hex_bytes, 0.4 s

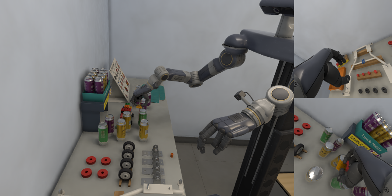R -11 552 1078, 0 100 0, -100 0 7, 8, tips 17 30 107, 18 62 108, 6 45 62, -10 42 56, -22 42 51. L 208 378 490, -35 93 -11, 89 37 27, 41, tips 15 -19 124, 24 -75 126, 7 -75 126, -10 -40 66, -21 -39 60. Base. Camera 1568, 3 42 91, 100 -6 0

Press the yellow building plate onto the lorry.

7D57EF7FB7FC806800FFF8008008008008008008008008008008008008008008008278197DB8067FC80290380080080080080080080080080080080080080080080075240094B
